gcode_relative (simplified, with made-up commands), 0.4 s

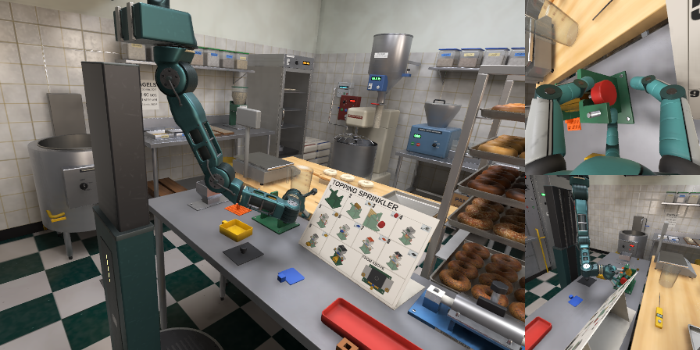R 516 -176 108, 66 39 -64, -48 -44 -76, 62, tips 0 -40 152, 34 20 152, -34 20 152. Base. Camera -368 -886 634, 65 69 -32, 74 -67 6

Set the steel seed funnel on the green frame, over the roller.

G91 G1 X-20.6 Y3.6 Z49.4 A-6.0 B-2.7 C7.2 S82.6
M100 (thumb) 0.0 -12.4 0.1
M100 (index) 10.8 6.1 -0.1
M100 (middle) -11.1 5.8 -0.8
